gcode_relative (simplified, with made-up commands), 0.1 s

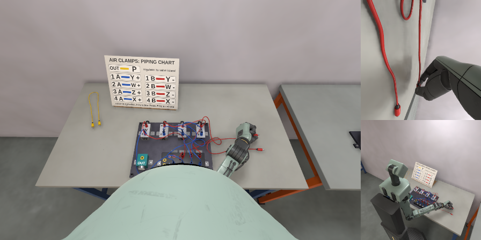R 518 -394 46, 17 -85 -50, 98 18 3, 0, tips 19 44 149, 22 72 150, 8 53 76, -13 51 68. Base. Head 0 56. Camera 101 0 811, 56 0 -83, 0 -100 0

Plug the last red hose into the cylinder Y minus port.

G4 P0
